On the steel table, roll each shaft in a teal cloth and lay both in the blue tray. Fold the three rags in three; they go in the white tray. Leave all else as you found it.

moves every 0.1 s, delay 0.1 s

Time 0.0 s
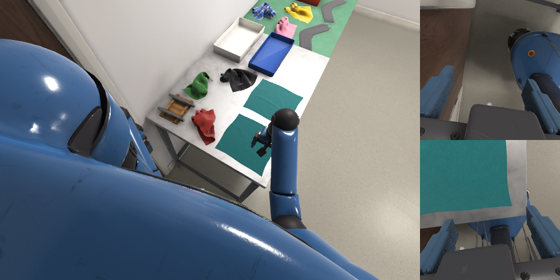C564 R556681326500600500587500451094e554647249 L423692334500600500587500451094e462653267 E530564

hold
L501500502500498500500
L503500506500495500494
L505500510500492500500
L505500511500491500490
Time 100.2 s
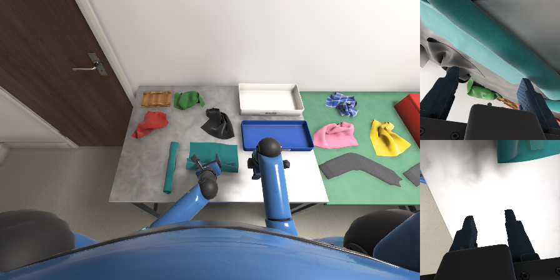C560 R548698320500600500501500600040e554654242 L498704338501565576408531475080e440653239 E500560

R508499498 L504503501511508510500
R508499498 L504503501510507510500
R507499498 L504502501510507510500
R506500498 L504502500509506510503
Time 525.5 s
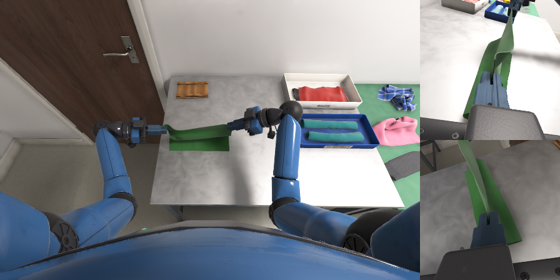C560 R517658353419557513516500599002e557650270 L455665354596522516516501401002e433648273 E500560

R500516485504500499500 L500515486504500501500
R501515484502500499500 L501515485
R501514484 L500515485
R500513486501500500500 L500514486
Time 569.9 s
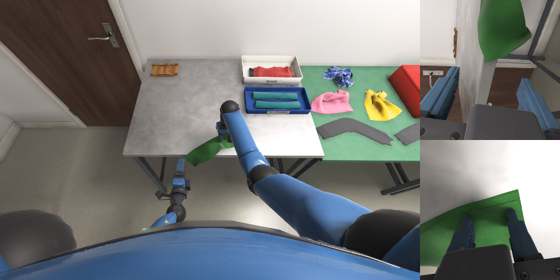C560 R518708370500600501597500526044e540639293 L467708332498531595501595469080e429649220 E500560

R486502500 B500486500
R486502500 B500487500
R487502500 B500487500
R488502500 B500488500
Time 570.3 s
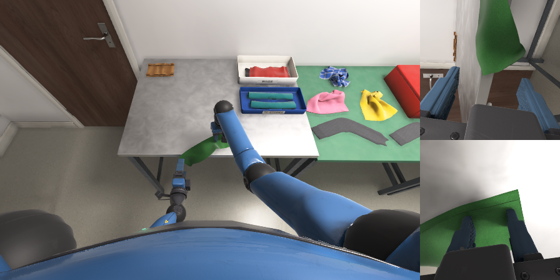C560 R513708370500600501597500526044e538638294 L467708332498531595501595469080e430649220 E500560

R488502500 B500489500
R489502500 B500490500
R490502500 B500490500
R491502500 B500491500
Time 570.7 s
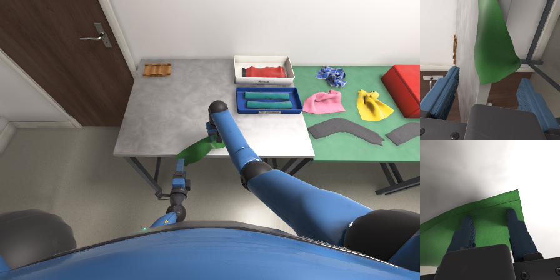C560 R507708370500600501597500526044e535636296 L467708333498531595501595469080e429649220 E500560

R491502500 B500492500
R492502500 B500492500
R493502500 B500493500
R494502500 B500494500
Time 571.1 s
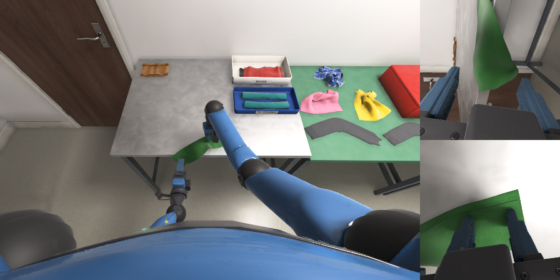C560 R503708369500600501597500526044e533635296 L467708333498531595501595469080e429649220 E500560

R495502500 B500496499
R496502500 B500497499
B500497500
R499502500
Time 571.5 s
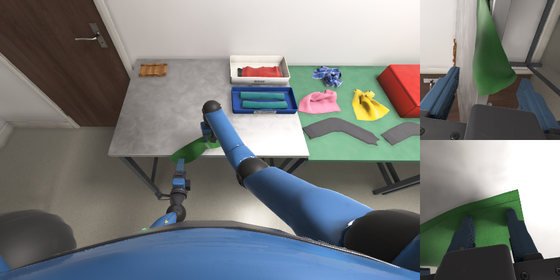C560 R501708369500600501597500526044e532635297 L467707332498531595501595469080e429649220 E500560

R499502500
hold
hold
R500500500
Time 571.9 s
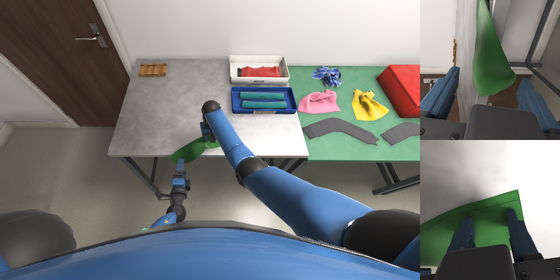C560 R500708370500600501597500526044e531634297 L467707333498531595501595469080e429649220 E500560

L502501501501498500505
L505503501502495500500
L508504501503493501500
L510505501505492501500
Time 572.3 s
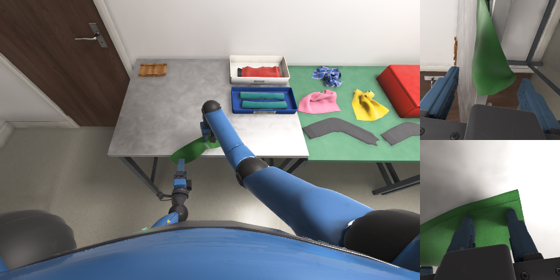C560 R500708369500600501597500526044e532634297 L467708333496530595501595470081e429649223 E500560

L510506501506491501500
L510505501506490501500
L509505502506491501500
L506504502505493501500
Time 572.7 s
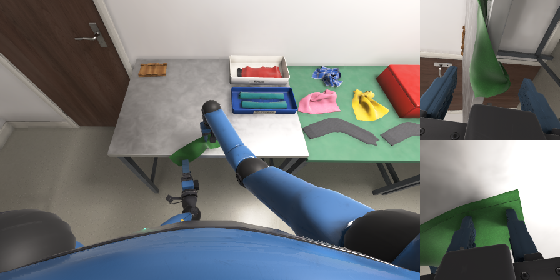C560 R500708369500600501597500526044e532634297 L472710333481521596504598479085e433652234 E500560

L503502503504495501500
L500501506503497500500
L498501510502498500500
L497502514501498501500
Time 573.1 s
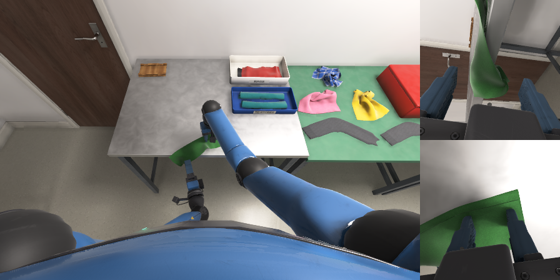C560 R500708369500600501597500526044e532634297 L473712335473514595504599486085e440653240 E500560

L498501516501498501500
L498501517502498500500
L497500516
L497500513501499500500
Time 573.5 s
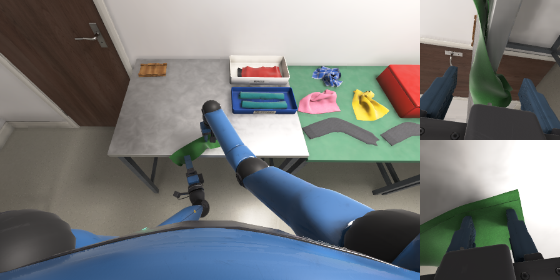C560 R500708369500600501597500526044e532634297 L473712340471512595503599489085e445654244 E500560

L499500509
hold
hold
L500500500
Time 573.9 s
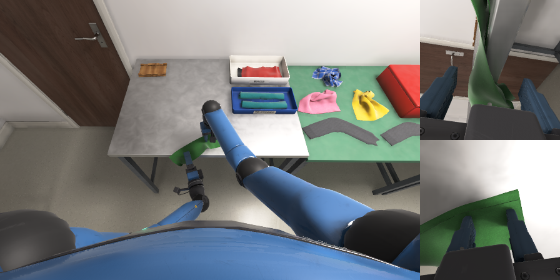C560 R500708369500600501597500526044e532634297 L472712345469511595504599490085e448654247 E500560

hold
L500499500500500500491
L500497500
L500496499500500500478
L500496499
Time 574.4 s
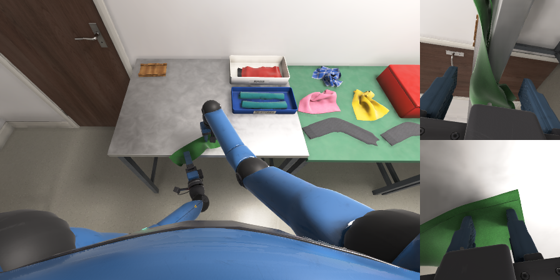C560 R500708369500600500597500526044e532634297 L472712346469511595504599490085e447654246 E500560

L500495499500500500470
L500495499
L500496499500500500486
L500496500
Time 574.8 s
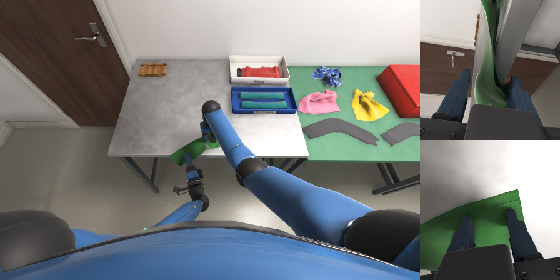C560 R500708369500600501597500526044e532634297 L472710345469511595504599490044e446654245 E500560

L500496500500500501488
L500495500
L501496500500500500490
L500497500500500500490
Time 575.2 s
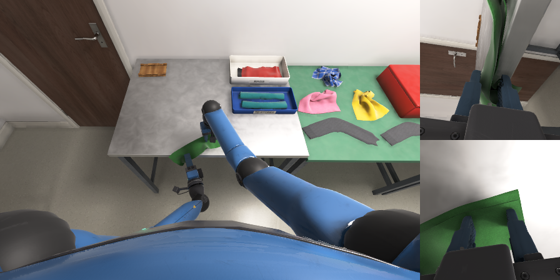C560 R500708369500600500597500526044e532634297 L472708345469510595503599490019e445654244 E500560

hold
hold
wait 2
L500500500500500500505
hold
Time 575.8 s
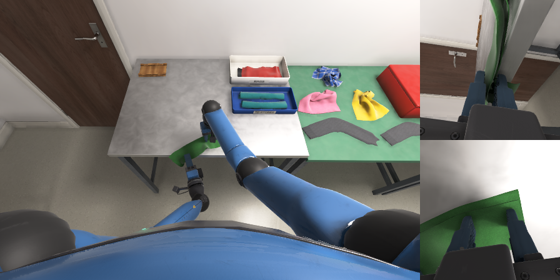C560 R500708369500600501597500526044e532634297 L472707345469510595503599490016e445654243 E500560

L500500500500500500497
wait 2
L500500500500500500479
L500501500
L500502500
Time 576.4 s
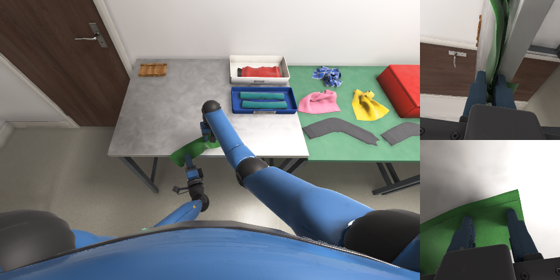C560 R500708369500600501597500526044e532634297 L472707345469510595503599490007e445654243 E500560

hold
hold
hold
hold
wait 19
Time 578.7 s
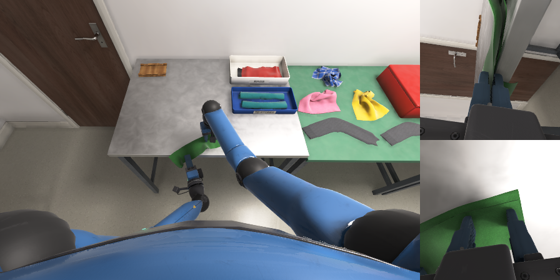C560 R500708369500600501597500526044e532634297 L472708345469510595503599490007e445654244 E500560

hold
hold
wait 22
R500501500 L500500501498500498500
R500502500 L500500501496501497500
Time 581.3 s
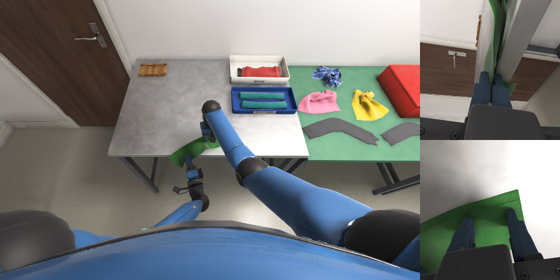C560 R500708369500600501597500526044e532634297 L472708345469510595503599490007e445654244 E500560

L500500500494502496500
R501502499 L500499500494502496500
R502502498 L500499500494502496500
R502502498500501500500 L500500500493503496500
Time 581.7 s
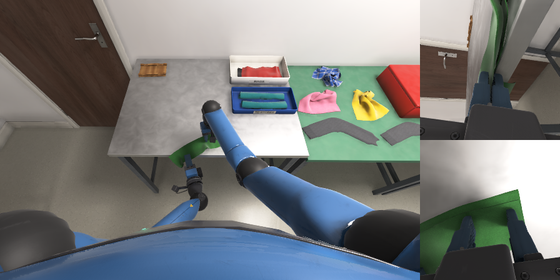C560 R500708369500600501597500526044e532634297 L472708345472519594508598482007e442654241 E500560

R503502497 L500499500493504496500
R504502495500502500500 L500499500493505496500
R505502494500503500500 L500499500493506496500
R506502494499503500500 L500499500493506496500
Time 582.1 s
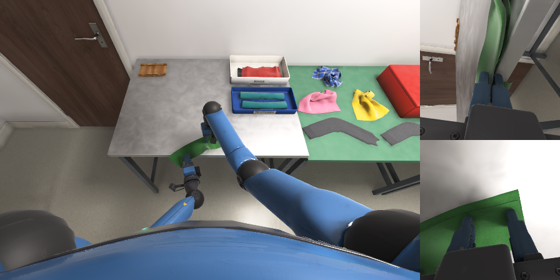C560 R501708368500600501597500524044e533636295 L472708345479531593513595471007e439653236 E500560

R506502494499503500500 L501499500492506496500
R506502494500503500500 L500499500493507497500
R506502493500504500500 L500500500494507497500
R506502493500504500500 L500500500494507498500
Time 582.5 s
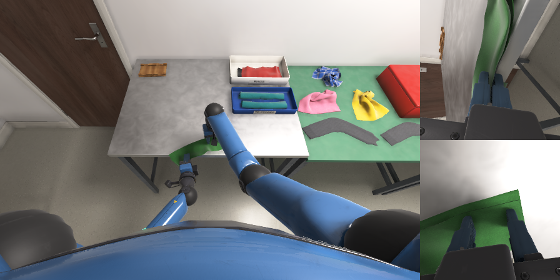C560 R504708366500600501598499520044e534638292 L472707345490542590515590459007e437652230 E500560

R505502493499503500500 L500499500494506498500
R505502494499503500500 L500500500495506498500
R505502494500504500500 L500500500496506499500
R504502494500504500500 L500499501497505499500
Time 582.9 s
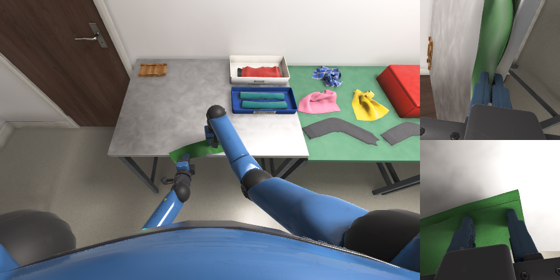C560 R505708363500600501599499516044e536640290 L472707345499549587514586451007e437651227 E500560

R504502494500503500500 L500500500497505499500
R504502494499504500500 L500500500497505499500
R503502493499504500500 L500500500497505499500
R503502493500504501500 L500500500497506500500
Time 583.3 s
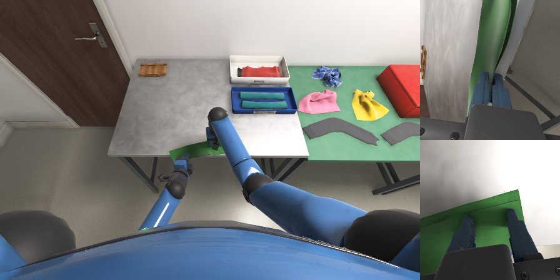C560 R507708361500600501599499510044e537642287 L472707345508553584511584446007e438651225 E500560

R503502493500504501500 L500500500497506500500
R503502493500504500500 L500500500498505500500
R503503493500504500500 L501500500498505500500
R503502494499504500500 L501500500498505500500
